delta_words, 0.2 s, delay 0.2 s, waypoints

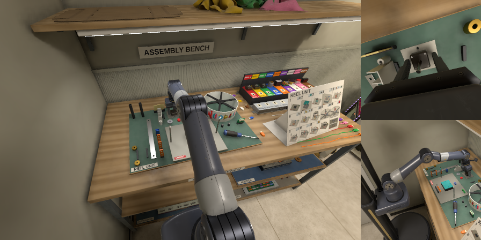R -44 654 752, -5 98 17, 96 0 27, 58. Base. Camera 688, 0 70 72, 100 0 0

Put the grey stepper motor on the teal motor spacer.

R left 1 close 27 B501500500
